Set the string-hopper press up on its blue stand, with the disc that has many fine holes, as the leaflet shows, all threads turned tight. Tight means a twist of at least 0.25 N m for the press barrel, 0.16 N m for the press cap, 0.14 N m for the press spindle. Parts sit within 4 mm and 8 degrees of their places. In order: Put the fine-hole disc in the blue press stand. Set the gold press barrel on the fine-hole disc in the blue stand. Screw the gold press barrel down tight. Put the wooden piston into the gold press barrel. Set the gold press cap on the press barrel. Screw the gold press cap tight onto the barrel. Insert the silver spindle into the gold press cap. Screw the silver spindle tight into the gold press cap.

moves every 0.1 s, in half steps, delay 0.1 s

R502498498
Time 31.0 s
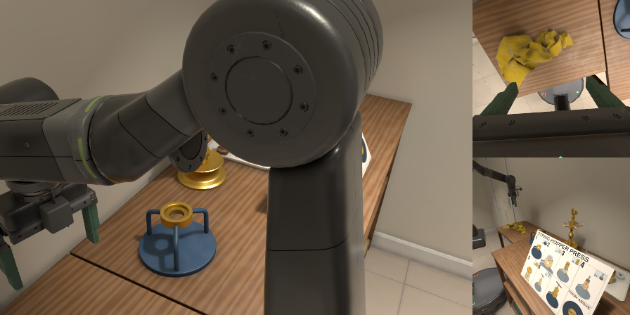C533 R440621364500600500565500576110e508524315

E490505
E466518
R502500500 E433535
E401551
E381562
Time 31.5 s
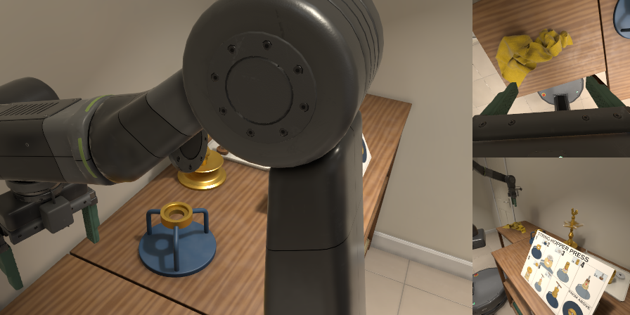C533 R440621364500600500565500576110e508524315

E376564
E389558
E418543
hold
hold
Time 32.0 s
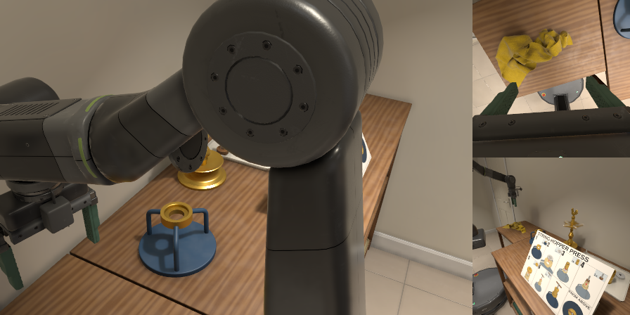C533 R440621364500600500565500576110e508524315

hold
hold
hold
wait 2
R502496499
R502484499e500486500
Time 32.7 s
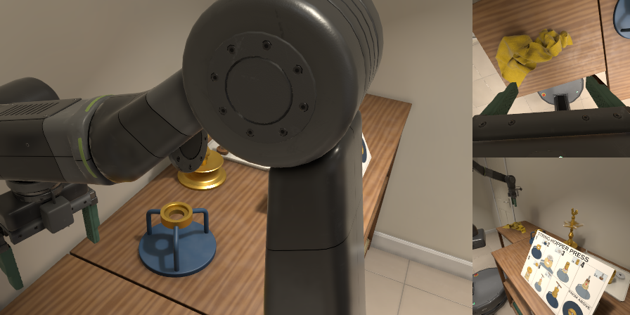C533 R440621364500600500565500576110e508524315

R502468499e500468500
R502460499e498458501
R502462499e498460501
R502472499e498470501
R502486499
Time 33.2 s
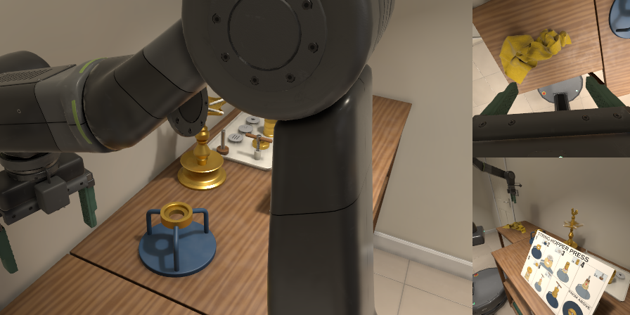C533 R440612364500600500565500576110e508516315

hold
hold
hold
hold
B498497500
B491489500
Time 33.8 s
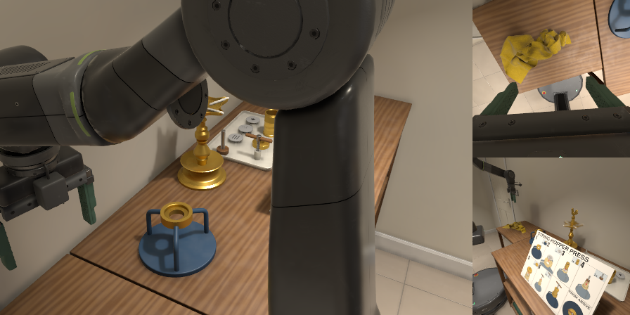C533 R440611364500600500565500576110e508515315

B482479500
B474469500
B467462501
B463456501
B461454500
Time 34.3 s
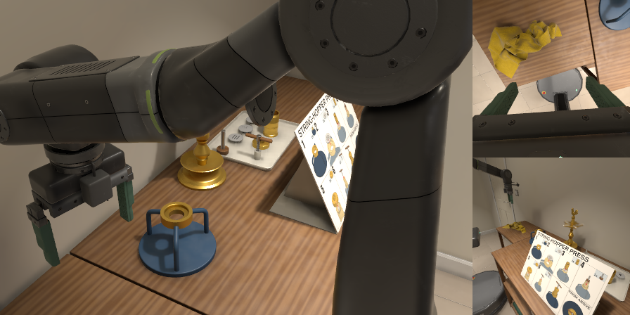C533 R456611367500600500565500576110e525515317

B461453500
R500500500 B462456501
B466461501
B472468500
B480476500
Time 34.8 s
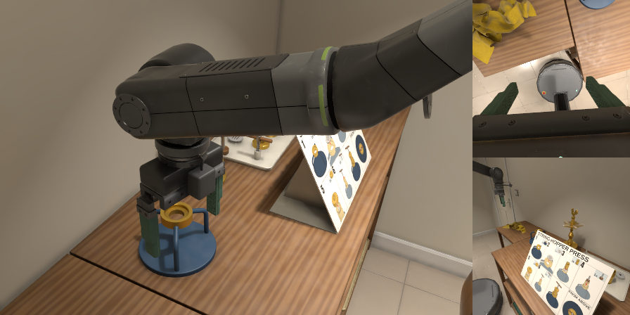C533 R485611371500600500565500576110e556515322

B489486500
B497494500
B502495500
B504490500
B505482500
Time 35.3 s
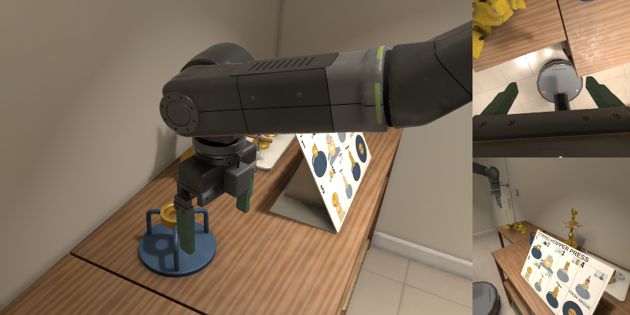C533 R496611373500600500565500576110e565515325

B506475500
B508468500
B510463500
B511458500
B513453500
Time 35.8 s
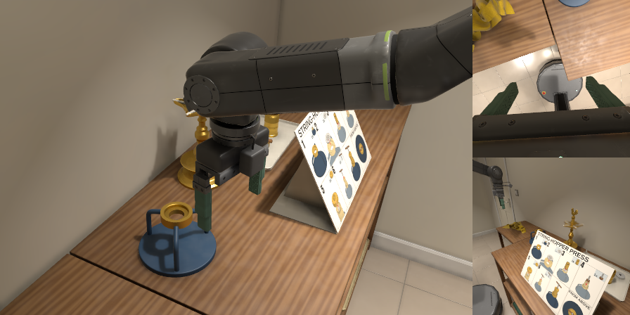C533 R503611387500600500565500576110e572515338

B514448500
B515443500
B516440500
B518437500
B518434500
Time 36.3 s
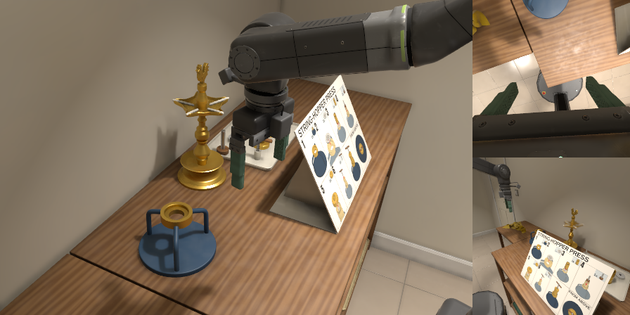C533 R516611415500600500565500576110e585515366

B518432500
B519431500
B519431499
B519431499
B519431500
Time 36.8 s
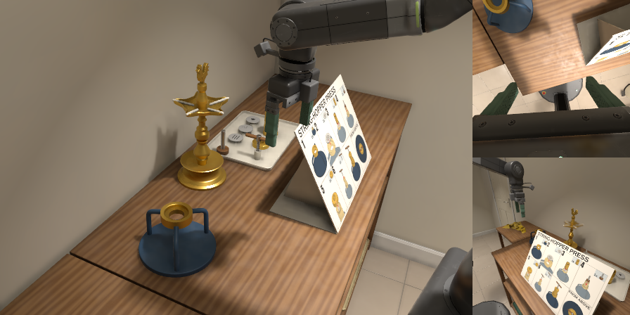C533 R532611450500600500565500576110e601515401

B518433500
B518435500
B517437500
B516440500
B515444500
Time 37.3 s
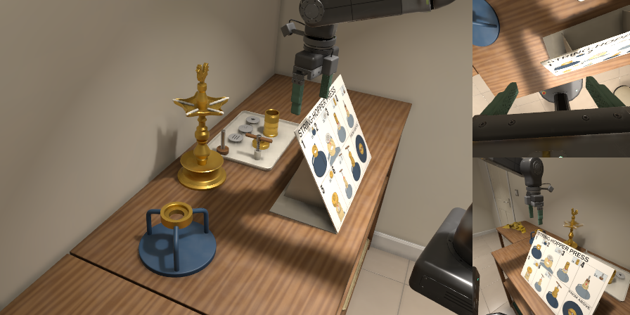C533 R548611484500600500565500576110e617515435

B514449500
B513454500
B512459500
B510464500
B508470500
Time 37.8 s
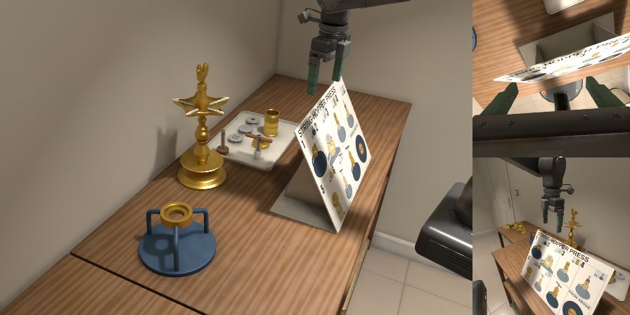C533 R560611510500600500565500576110e629515461

B506476500
B505482500
B503489500
hold
hold
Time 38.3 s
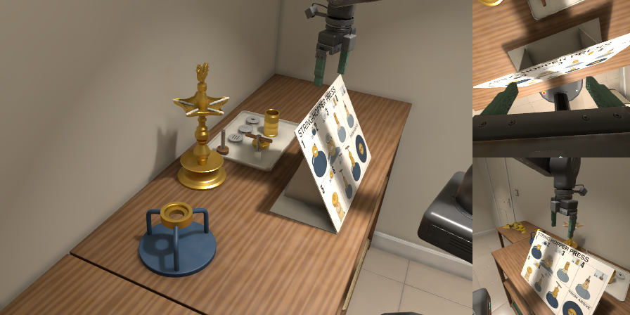C533 R566611522500600500565500576110e634515472

hold
hold
hold
E501499
E512497
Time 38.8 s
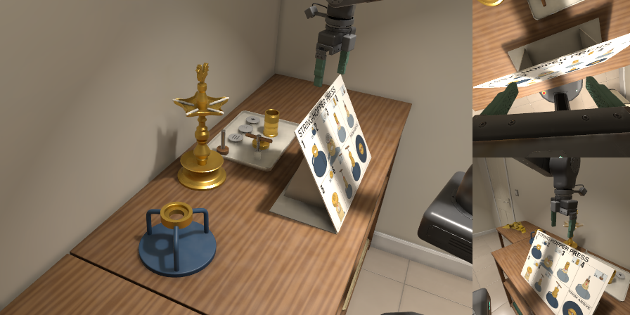C533 R566611521500600500565500576110e634515472

E534493
E562488
E592483
E618478
E640473
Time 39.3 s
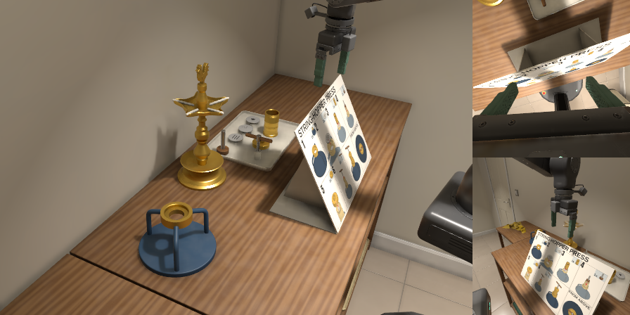C533 R566611521500600500565500576110e634515472

E655470
E664468
E666468
E662469
E650471
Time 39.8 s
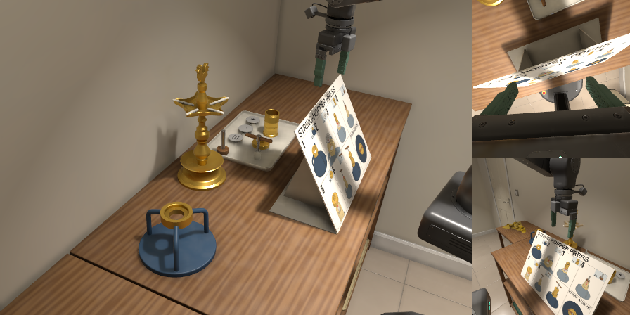C533 R566611521500600500565500576110e634515472

E631475
E606480
E577485
E546491
hold
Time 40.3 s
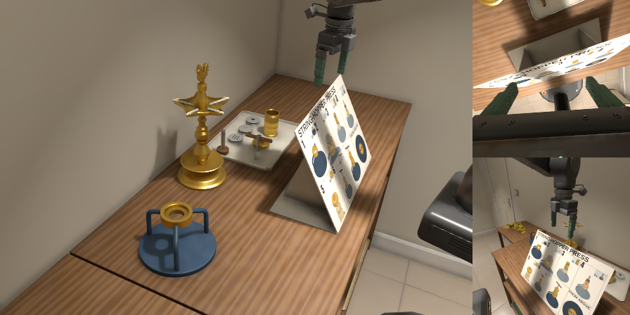C533 R566611521500600500565500576110e634515472

hold
hold
hold
hold
hold
R492500514501500502460
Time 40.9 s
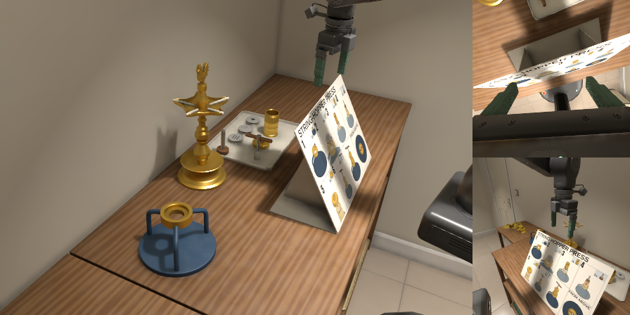C533 R566611521500600500565500576110e634515472

R483504528503498503460
R469518548504498505460
R456534565504498505500
R451544576505498507460
R450548576505498507476
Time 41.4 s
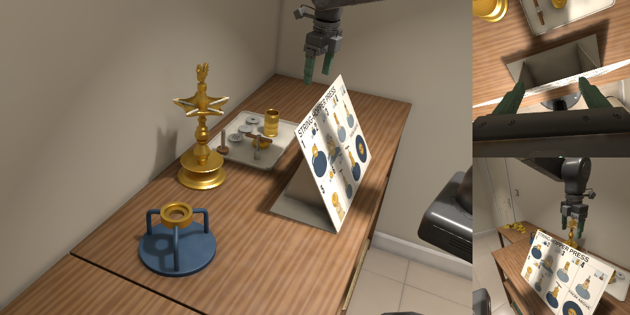C533 R559615531498600502564500577087e626518478

R451550574507498506500
R453554573507498506500
R453556573505498507500
R453556573505498509500
R454558571507498508500
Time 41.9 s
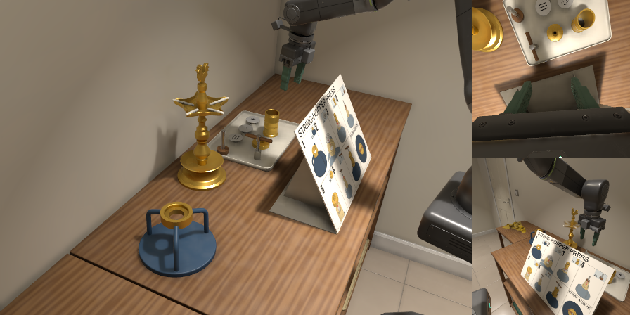C533 R544632554492599506562500578063e610529492

R455558568507498506500
R455560568505498507500
R455562568505498507500
R456564565507498508500
R457566563507498508500
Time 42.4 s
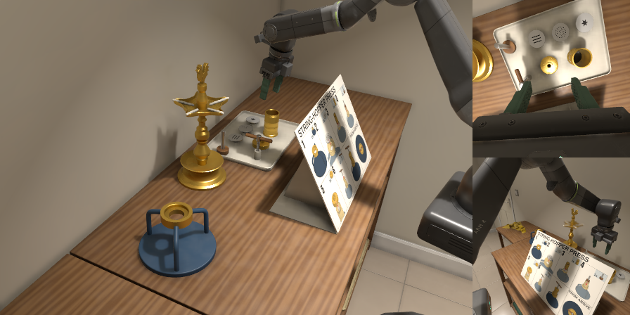C533 R531649573486598511561500580063e596545506

R458570560505498507500
R460574560505498507500
R465578554504498505500
R469578548
R475576537501498502500
